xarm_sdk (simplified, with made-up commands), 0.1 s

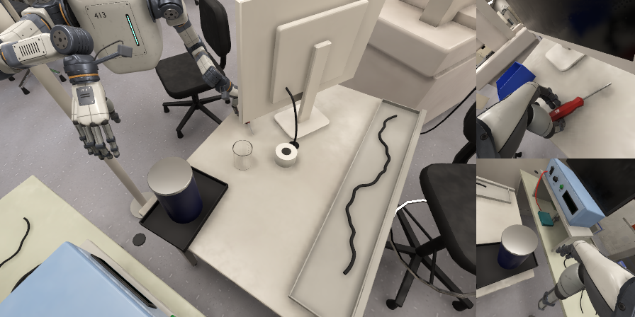R 522 1 309, 0 0 -100, 100 0 0, 96, tips 15 -12 123, 21 106 124, 4 106 125, -13 107 122, -28 104 102. L 216 400 18, 8 4 -100, 12 -99 -3, 29, tips 15 -26 124, 23 -70 125, 6 -70 125, -10 -40 66, -21 -39 59. Camera 993 237 779, -57 10 -81, 20 98 -3
right.set_servo_cartesian([522.4, 1.5, 308.9, -180.0, 0.0, 90.0])
right.set_gripper_position(850)
right.move_thumb(14.9, -12.0, 123.1)
right.move_index(21.1, 105.6, 124.2)
right.move_middle(3.9, 106.3, 125.3)
right.move_ring(-12.6, 106.7, 121.6)
right.move_little(-28.2, 104.3, 102.2)
left.set_servo_cartesian([216.2, 399.9, 18.2, -178.2, -4.8, 6.9])
left.set_gripper_position(261)
left.move_thumb(15.1, -25.7, 124.2)
left.move_index(23.5, -69.9, 125.1)
left.move_middle(6.0, -70.4, 125.3)
left.move_ring(-9.9, -40.1, 65.7)
left.move_little(-21.2, -38.9, 59.2)

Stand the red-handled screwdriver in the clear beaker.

left.set_servo_cartesian([216.3, 400.1, 14.3, -177.6, -5.2, 6.9])
left.set_gripper_position(274)
left.move_thumb(15.1, -23.7, 124.1)
left.move_index(23.5, -69.8, 125.1)
left.move_middle(6.1, -69.9, 124.7)
left.move_ring(-10.0, -40.1, 65.6)
left.move_little(-21.0, -38.9, 59.0)
